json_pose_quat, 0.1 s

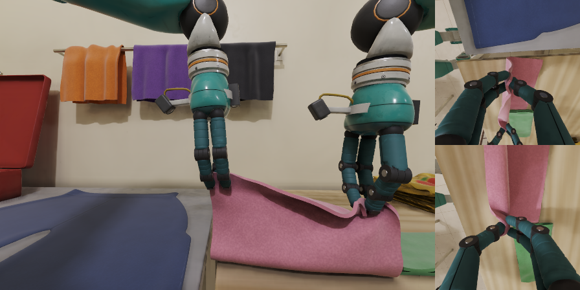R 453 -168 889, 1 8 -100, 100 -6 0, 0, tips 0 -11 146, 12 5 147, -12 5 147. L 457 35 912, 0 -9 -100, 100 -6 1, 0, tips 0 8 146, 12 -5 147, -12 -4 148. Base. Head 6 0. Camera 182 9 960, 100 10 0, 10 -100 0
{"right": {"position": [0.453, -0.168, 0.889], "rotation": [0.028, -0.727, -0.685, -0.030], "gripper": 0.000, "thumb": [0.000, -0.011, 0.146], "index": [0.012, 0.005, 0.147], "middle": [-0.012, 0.005, 0.147]}, "left": {"position": [0.457, 0.035, 0.912], "rotation": [0.033, 0.727, 0.686, -0.029], "gripper": 0.000, "thumb": [0.000, 0.008, 0.146], "index": [0.012, -0.005, 0.147], "middle": [-0.012, -0.004, 0.148]}, "base": [0.000, 0.000, 0.000], "head": [0.098, 0.000]}

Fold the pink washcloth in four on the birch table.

{"right": {"position": [0.459, -0.169, 0.882], "rotation": [0.025, -0.741, -0.670, -0.029], "thumb": [0.000, 0.006, 0.138], "index": [0.012, -0.009, 0.141], "middle": [-0.012, -0.007, 0.141]}, "left": {"position": [0.469, 0.034, 0.906], "rotation": [0.031, 0.742, 0.669, -0.025], "thumb": [0.000, -0.009, 0.137], "index": [0.012, 0.007, 0.141], "middle": [-0.012, 0.011, 0.140]}}
